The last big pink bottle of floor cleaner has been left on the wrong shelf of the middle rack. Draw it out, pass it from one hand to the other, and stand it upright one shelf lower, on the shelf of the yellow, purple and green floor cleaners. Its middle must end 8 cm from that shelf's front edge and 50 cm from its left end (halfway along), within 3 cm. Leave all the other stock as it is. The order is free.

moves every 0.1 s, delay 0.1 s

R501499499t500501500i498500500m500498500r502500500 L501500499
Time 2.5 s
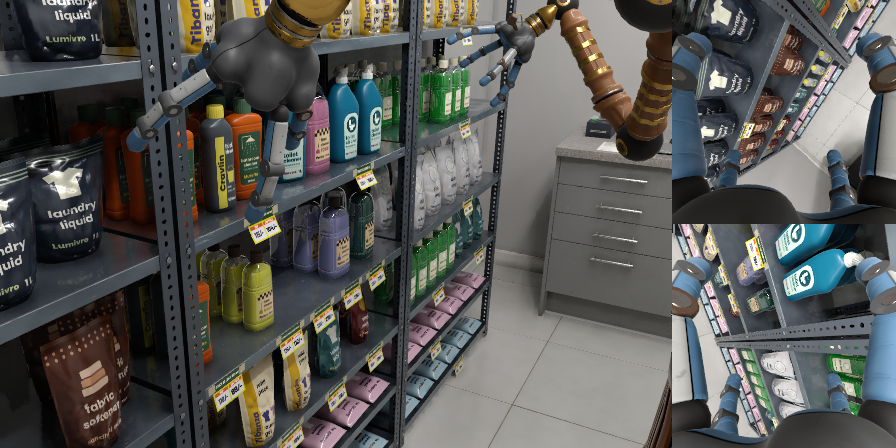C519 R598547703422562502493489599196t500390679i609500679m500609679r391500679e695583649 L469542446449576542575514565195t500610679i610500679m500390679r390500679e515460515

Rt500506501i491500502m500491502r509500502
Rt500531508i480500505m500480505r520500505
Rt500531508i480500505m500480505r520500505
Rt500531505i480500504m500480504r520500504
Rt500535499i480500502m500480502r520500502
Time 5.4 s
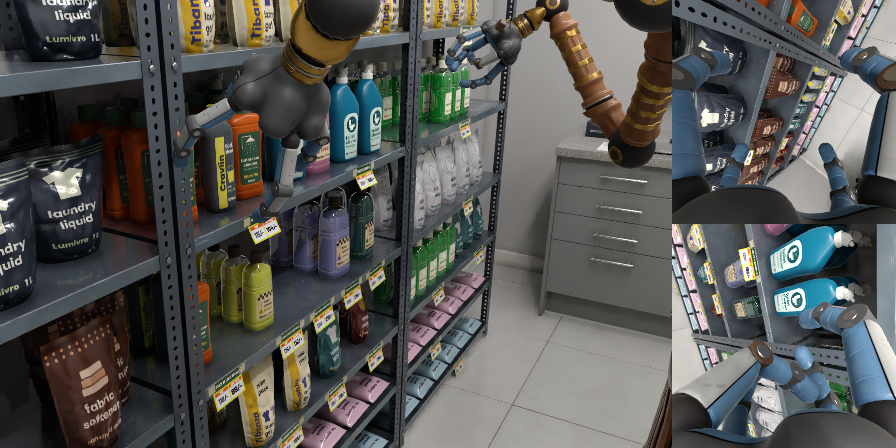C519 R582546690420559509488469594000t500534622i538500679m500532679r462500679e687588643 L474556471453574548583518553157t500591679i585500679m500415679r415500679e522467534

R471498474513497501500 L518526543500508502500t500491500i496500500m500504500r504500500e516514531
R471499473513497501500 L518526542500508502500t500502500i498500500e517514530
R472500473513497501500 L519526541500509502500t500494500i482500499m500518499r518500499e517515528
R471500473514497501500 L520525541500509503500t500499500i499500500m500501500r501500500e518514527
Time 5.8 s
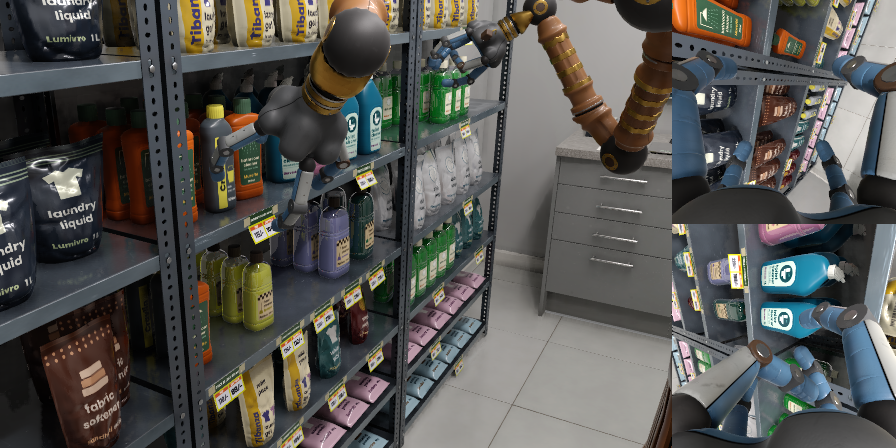C519 R569546679418555516484451586000t500534622i538500679m500532679r462500679e681591640 L481567490457573552588522542146t500586679i580500679m500420679r420500679e530473547

R471500473514497501500 L522526541500509503500t500494500i497500500m500503500r503500500e519514526
R471501473514497501500 L523526540500509502500t500498500i508500500m500492500r492500500e520515525
R471501473515497501500 L524525539500509503500e521516524
R471502473515497500500 L525525539501509503500e522515525
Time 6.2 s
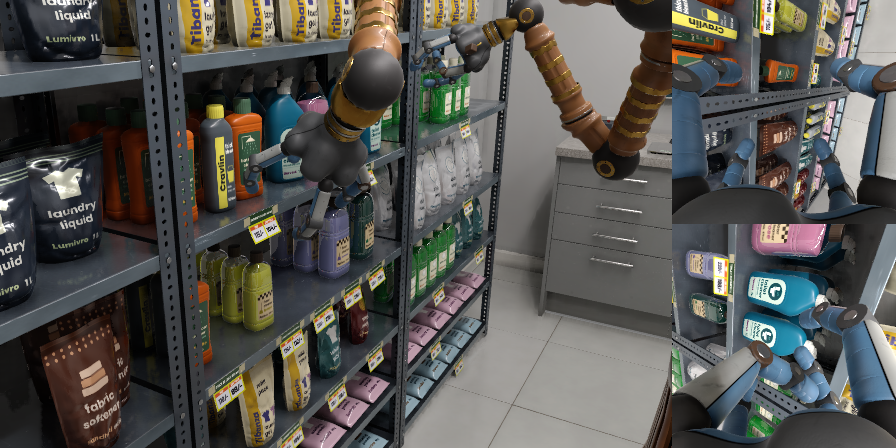C519 R556546668417551524480434572000t500534622i538500679m500532679r462500679e675594635 L491579509461572558592526529137t500580679i577500679m500423679r423500679e539479558

R471503472516497500500 L526525539501509503500e523514524
R470503471516497500500 L526524539501509503500e525514524
R470504471517498499500 L527524538501509504500e526516523
R471505472517498498500 L528524538501509504500e526516520
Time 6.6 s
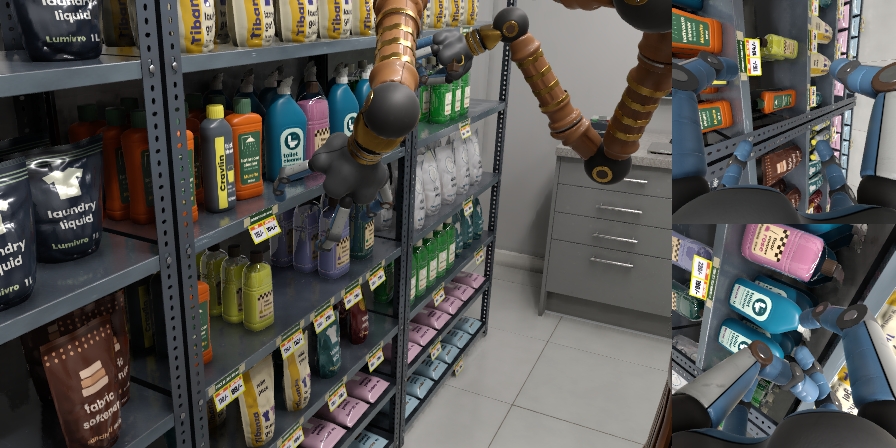C519 R544547658416545530477420556000t500534622i538500679m500532679r462500679e670595634 L501589525465570563594530518140t500580679i579500679m500421679r421500679e546484566

R471506471518498498500 L528523537501509504500e526512519
R471507472518498498500 L527522535501509503500e526512518
R474507475516499498500 L524519531501508503500e524512515
R479506479513499499500 L520515525501507503500e520509512
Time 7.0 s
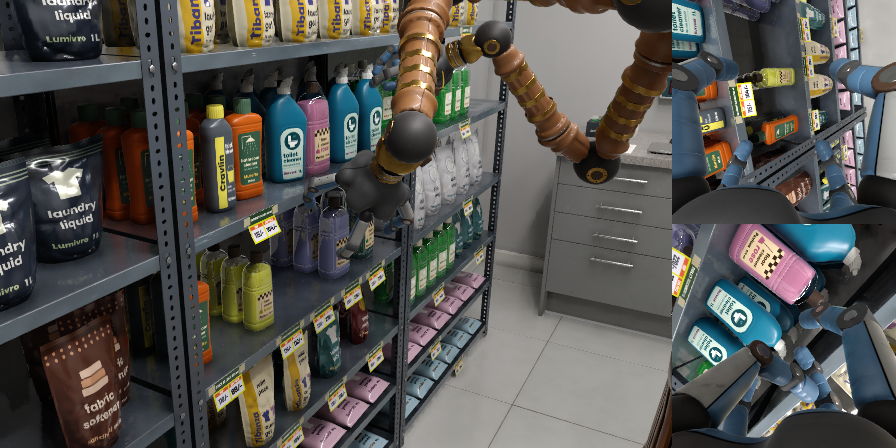C519 R529550646417538540472409529000t500534622i538500679m500532679r462500679e662593633 L514600544471567568593536504140t500580679i580500679m500420679r421500679e561492576

R485504483510499499500 L515511518501505502500e514506508
R490503488507499499500 L510506512501504501500
R495501493 L505502505
R499500497501500500500 L502501500
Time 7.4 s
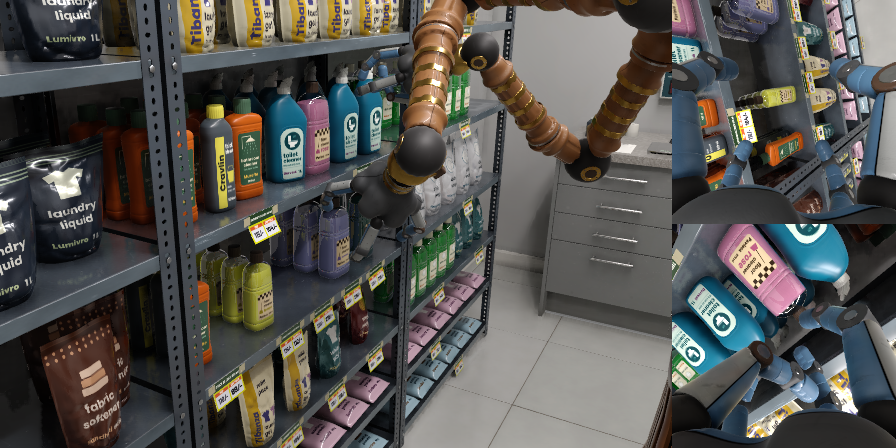C519 R523552640417534544470406517000t500534622i538500679m500532679r462500679e658593634 L519604552473565571592539498140t500580679i580500679m500420679r421500679e565494579

L501500498500500500500
hold
hold
hold
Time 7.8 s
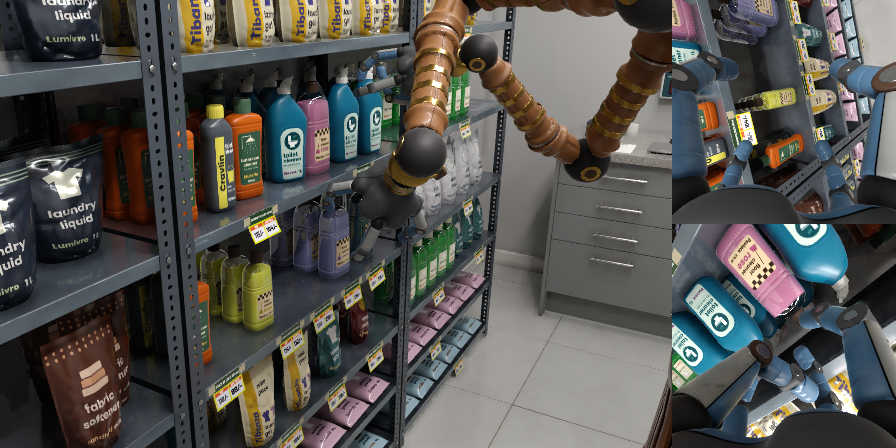C519 R523552640417534545470406516000t500534622i538500679m500532679r462500679e658593634 L520605552474565571592539498140t500580679i580500679m500420679r421500679e566494579

L501499498
L501499497
hold
hold
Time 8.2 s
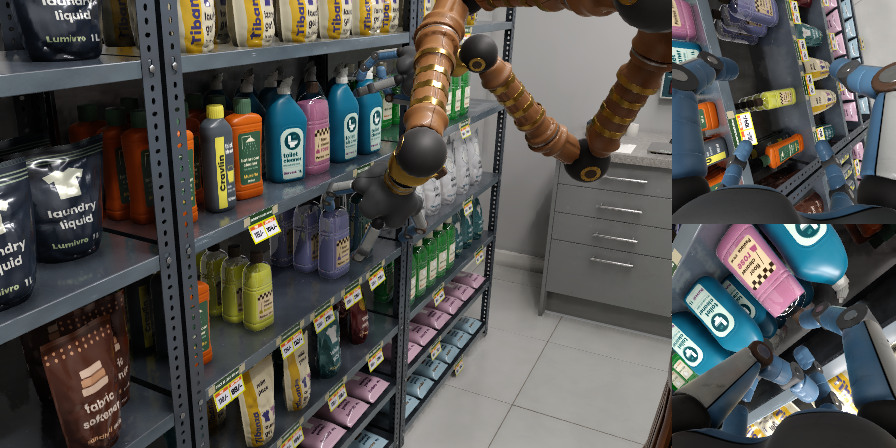C519 R522552640417534545470406516000t500534622i538500679m500532679r462500679e658593634 L520605552474565571592539498140t500580679i580500679m500420679r421500679e566494579

hold
R500499498
R497500500502500503500
R494501502504500506500
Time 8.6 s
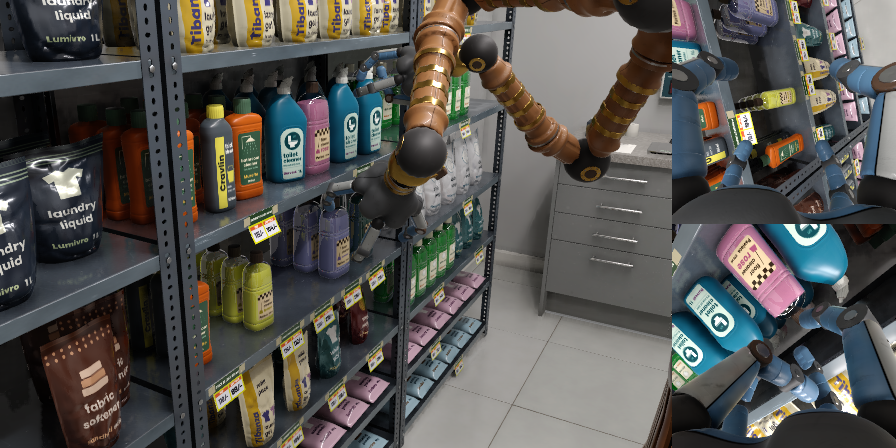C519 R522552640417533545471406516000t500534622i538500679m500532679r462500679e659593633 L520605552474565571592539498140t500580679i580500679m500420679r421500679e566494579

R491501504505500509500
R488501505506500512500
R485502506507500514500
R483502507508499515500
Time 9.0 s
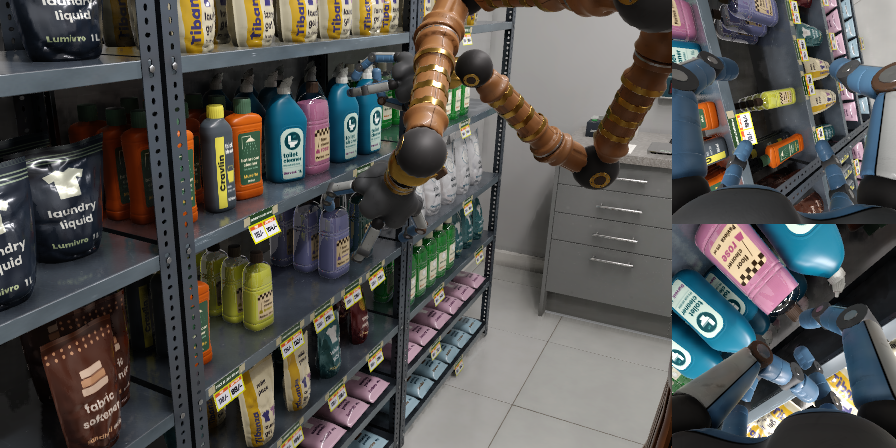C519 R517552643413518547485402509000t500534622i538500679m500532679r462500679e664598625 L520605552474565571592539498140t500580679i580500679m500420679r421500679e566494579

R482502508509499516500e508509477
R481502508509500517500e502508476
R479502509509500516500e494507476
R476503510508499514500e486504483
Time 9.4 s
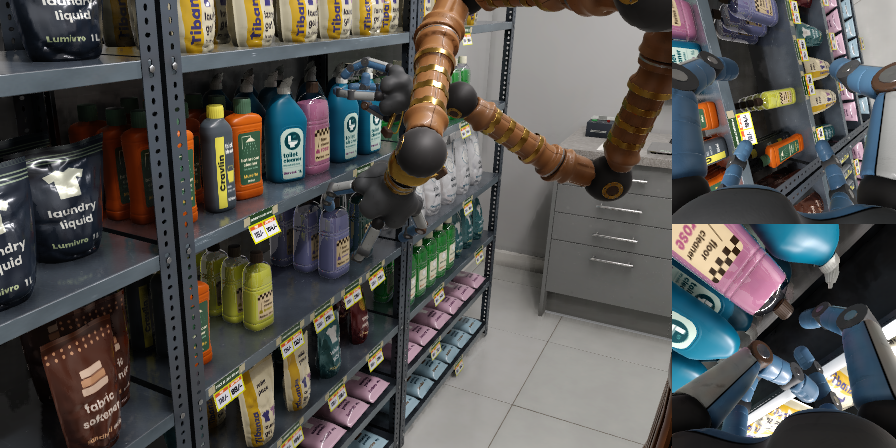C519 R508552647412491547508400496000t500534622i538500679m500532679r462500679e664601615 L520605552474565571592539498140t500580679i580500679m500420679r421500679e566494579

R473503512505499509500e480496505
R472502513
R476499513501500501500
R481498510
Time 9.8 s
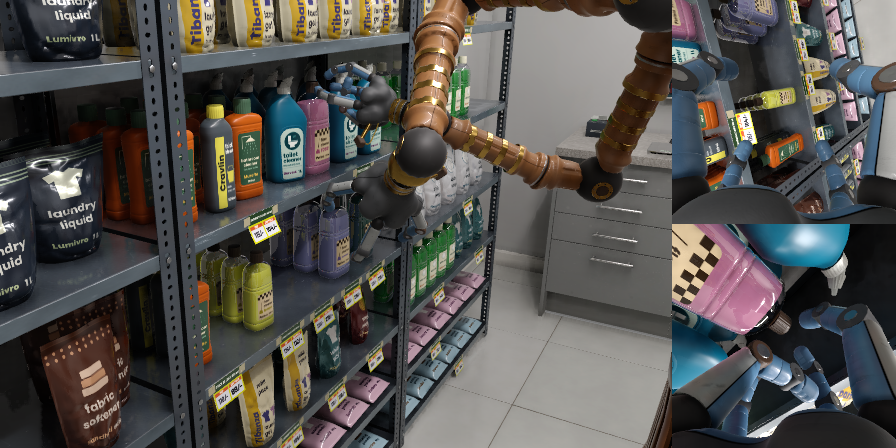C519 R497553652413480546518402491000t500534622i538500679m500532679r462500679e658600618 L520605552474565571592539498140t500580679i580500679m500420679r421500679e566494579

R486498507
R489497505
R494498502
hold
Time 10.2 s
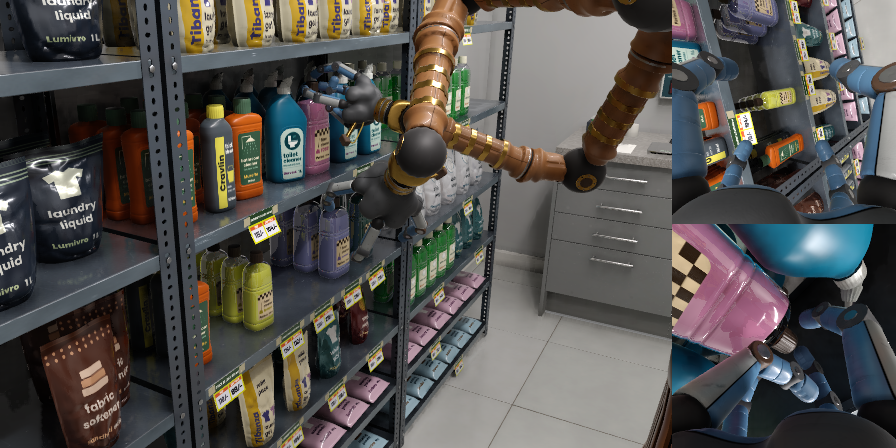C519 R489553656414479546518402490000t500534622i538500679m500532679r462500679e651596624 L520605552474565571592539498140t500580679i580500679m500420679r421500679e566494579

hold
hold
Ri492500501r508500501
hold
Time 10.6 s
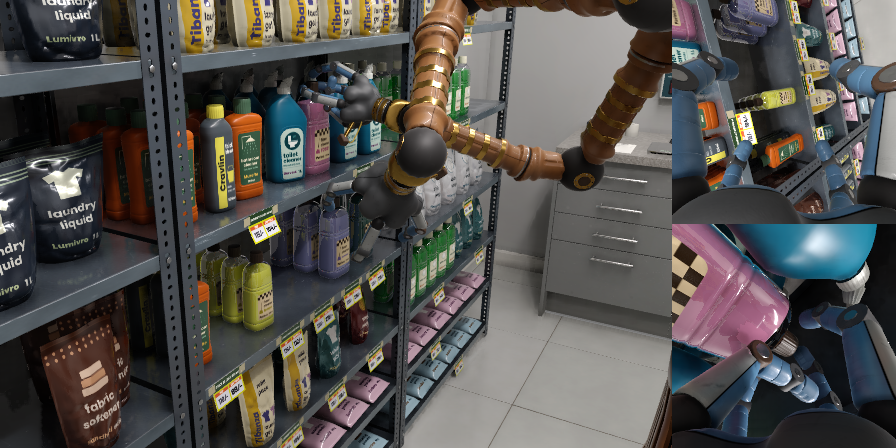C519 R489553656413479546518402490000t500534622i538500679m500532679r462500679e651596624 L520605552474565571592539498140t500580679i580500679m500420679r421500679e565494579

Ri483500493r517500493
Ri483500492r517500492
Ri483500492r517500492
Ri484500491r516500491
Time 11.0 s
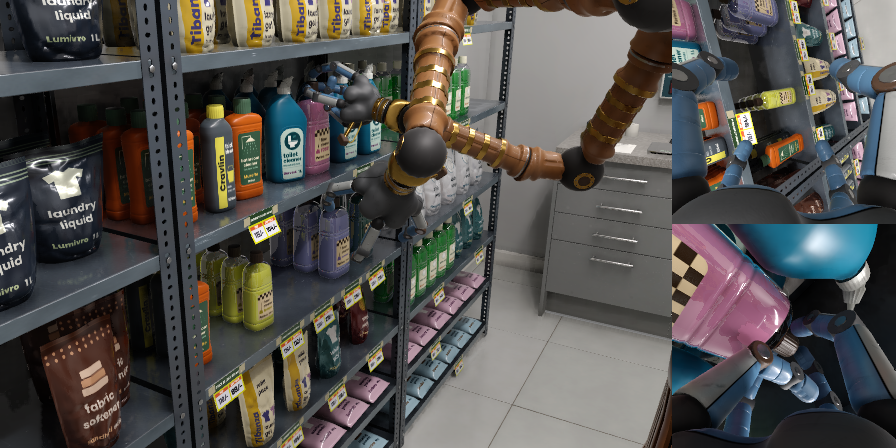C519 R489553657414479546518402490000t500534622i522500675m500532679r476500676e651596624 L520605552474565571592539498140t500580679i580500679m500420679r421500679e566494579

Ri484500490r516499491
hold
Ri485500491
hold
Rr517500491
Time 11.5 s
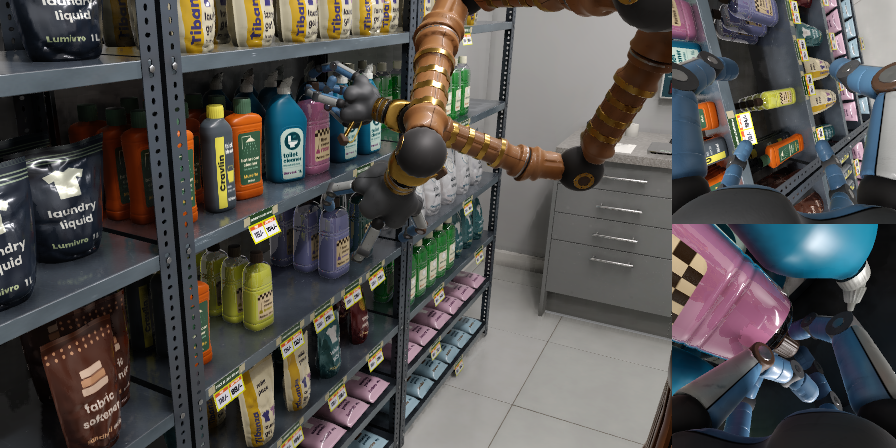C519 R489553657414479546518402490000t500534622i520500674m500532679r476500676e651596624 L520605552474565571592539498140t500580679i580500679m500420679r421500679e566494579

hold
R501498498
R501494498
R501490497
R502488497
R504487497e498495509
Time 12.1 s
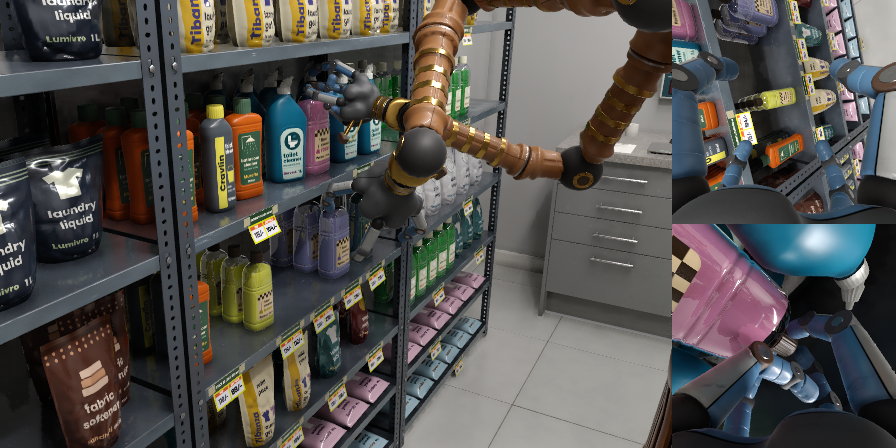C519 R489552656413480546518402490000t500534622i520496674m500532679r476497676e651595625 L520605552474565571592539498140t500580679i580500679m500420679r421500679e566494579

R508489496e501497506
R511491493e504501500
R513494492e506504495
R514495490e507505493
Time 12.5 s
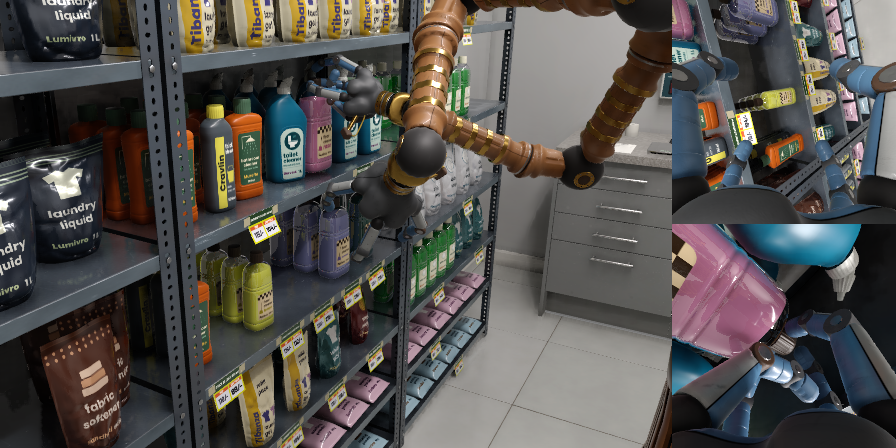C519 R492549655413480546518402490000t500534622i520495674m500532679r476495676e653596624 L520605552474565571592539498140t500580679i580500679m500420679r421500679e566494579

R514497490e508505491
R514497490e508505491
R512498491e507505491
R511497493e506504493
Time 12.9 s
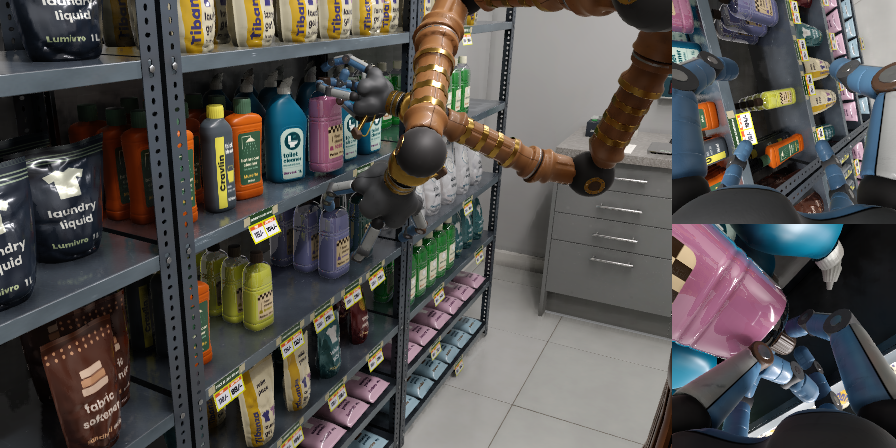C519 R498549651413480545518402490000t500534622i520495674m500532679r476495676e658599619 L520605552474565571592539498140t500580679i580500679m500420679r421500679e566494579

R508497494e504502496
R505497496e501500499
Re499499502
hold
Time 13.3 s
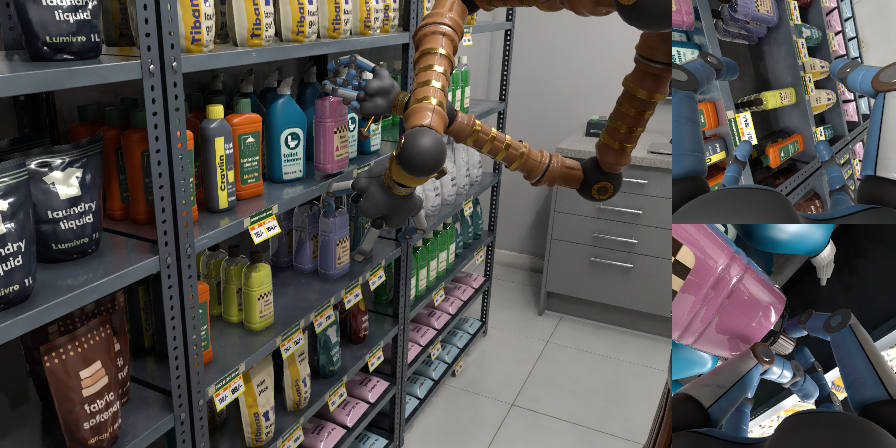C519 R501549649413479546518402490000t500534622i520495674m500532679r476495676e660600616 L520605552474565571592539498140t500580679i580500679m500420679r421500679e566494579

hold
hold
hold
hold
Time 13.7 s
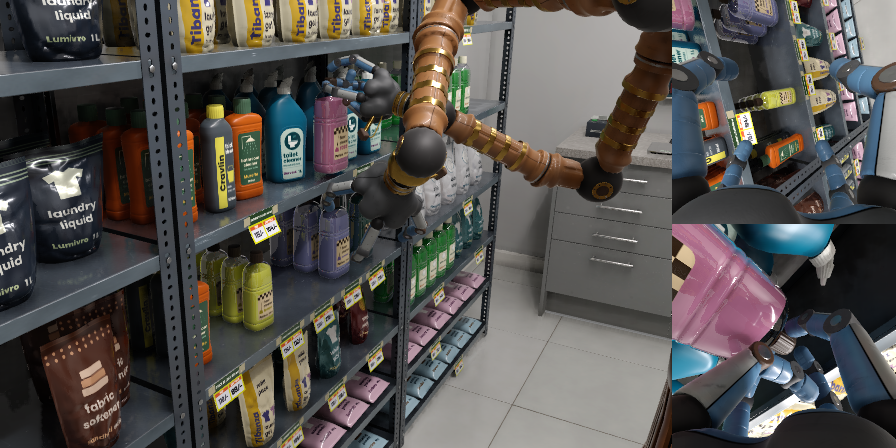C519 R501549649413479546518402490000t500534622i520495674m500532679r476495676e660600616 L520605552474565571592539498140t500580679i580500679m500420679r421500679e566494579

R506497496
R510497493
R514497490
R516498488e510506485 L502500499
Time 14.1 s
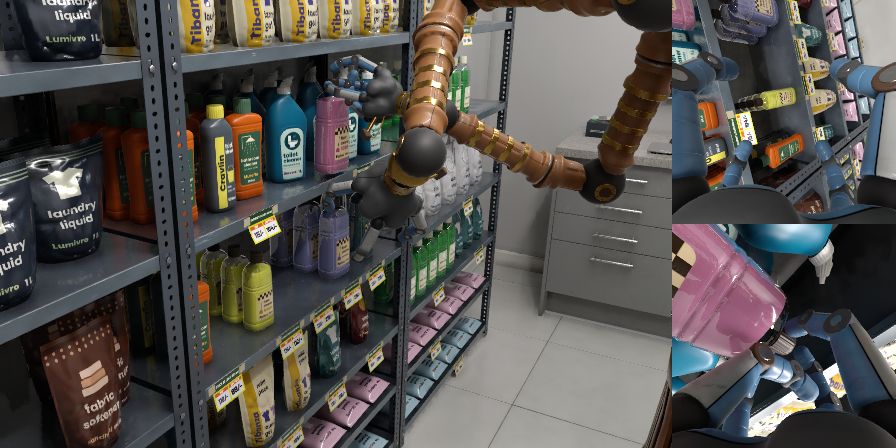C519 R503549648413479546518402490000t500534622i520495674m500532679r476495676e662602612 L520605552474565571592539498140t500580679i580500679m500420679r421500679e566494579

R519498488500499500500e513507481 L503502501500501501500
R521498487500498499500e513507473 L505503504
R519496488500498499500e512505482 L506504505500502501500
R516496490499498499500e512500504 L506504506501502501500
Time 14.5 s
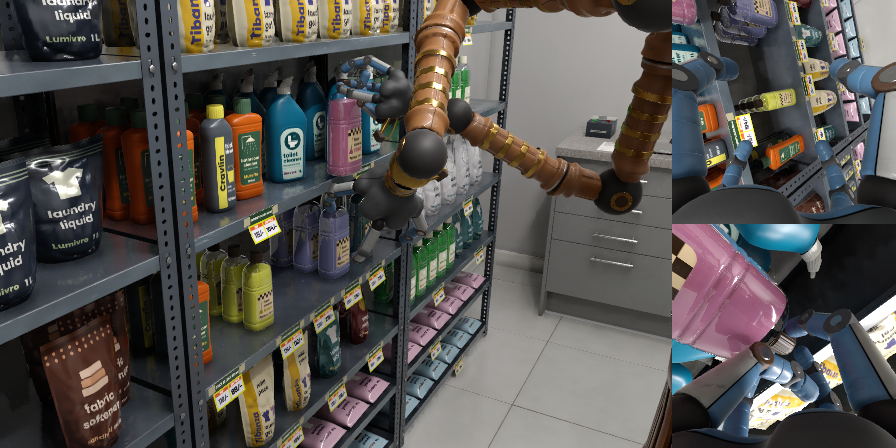C519 R511549643412481544517402491000t500534622i520495674m500532679r476494676e669605600 L521606554474565571592540497140t500580679i580500679m500420679r421500679e567495580

R514498492499497498500 L506504507501502501500
R513499493499496497500 L506504508500502501500
R515498491499496497500 L508505508500503502500
R522498487498493495500e524492532 L512507513501504502500e509505504
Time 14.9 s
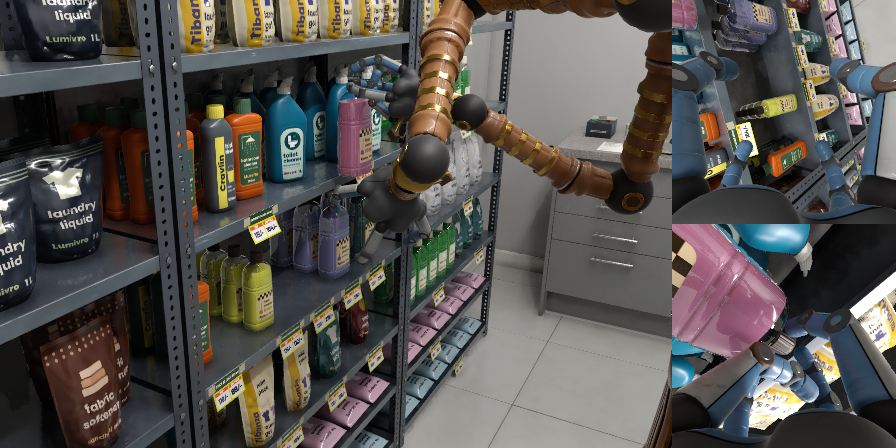C519 R517549640410484540514401493000t500534622i520495674m500532679r476494676e676603610 L523608557475565572591542494140t500580679i580500679m500420679r421500679e570497581

R528500482497490493500e532486544 L515510518501505503500e512505505
R530507479497488491500e537478553 L516511521501506504500e516507506
R528514479498487490500e536473555 L517511523502507504500e517509506
R523522481498487489500e531470553 L515511522502507504500e521513507
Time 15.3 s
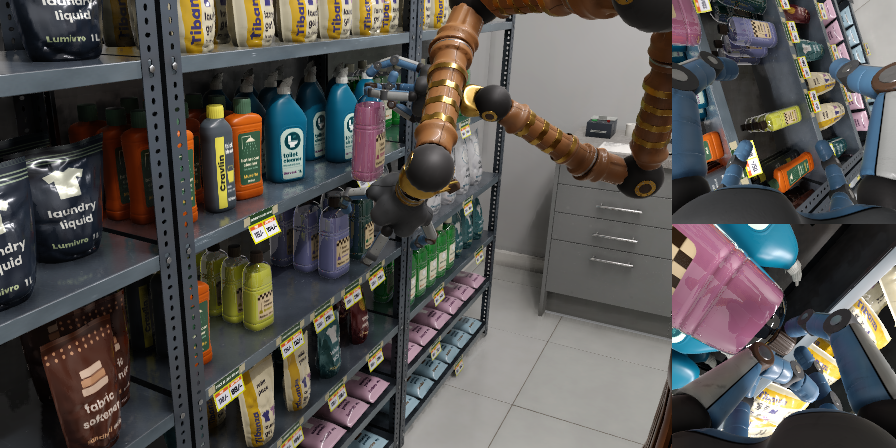C519 R528552632404496527504400499000t500534622i520494674m500532679r476495676e692595629 L530613566479562575588546487140t500580679i580500679m500420679r421500679e577500584

R516528483498487489500e525468550 L513511521501507504500e532520509
R510531485499487490500e517466548 L511509520502507503500e530518507
R506532487500487490500e510464548 L509507520502506503500e519511504
R503531489500488490500 L507506518502505504500
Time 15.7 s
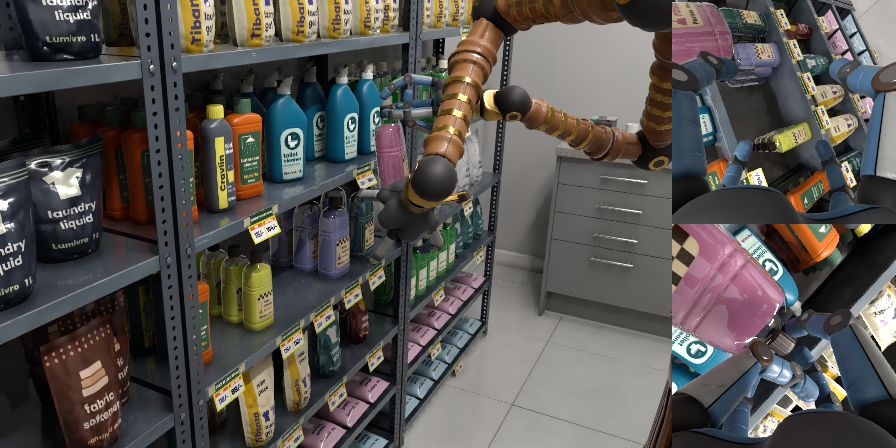C519 R534564626401509511491400501000t500534622i520495674m500532679r476495676e701586643 L535617575483560579584551479140t500580679i580500679m500420679r421500679e587506586

R501528491500489490500 L506505516502505504500e519511503
R500526492500490491500e493469536 L505503513502505503500e524516503
R501522493501490493500e492472530 L503502512501504503500e519513502
R501519494501492494500e490473528 L502501510501504503500
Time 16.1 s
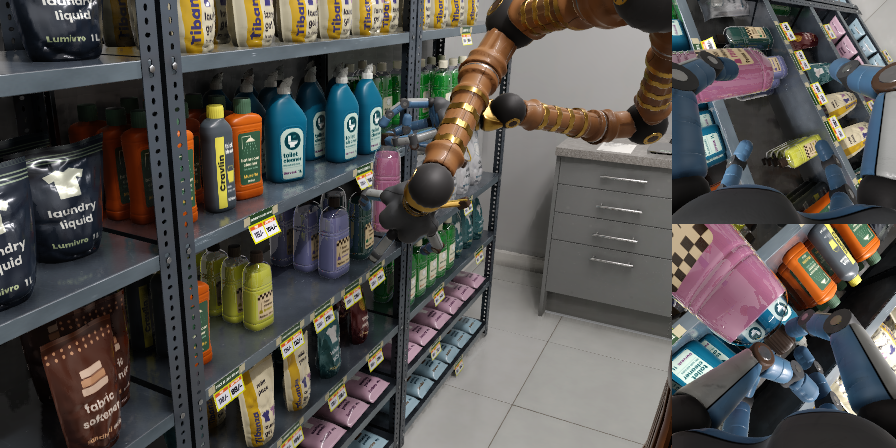C519 R535578621403523495477403499000t500534622i520495674m500532679r476495676e701573659 L537619584487557581579555474140t500580679i580500679m500420679r421500679e596511587

R501516495501493494500e488473526 L501501508502503502500
R500513495501494495500e488477522 L500501507501502502500
R500510495501495496500 L500500505501502502500
R501507496501496497500 L501499503501502501500
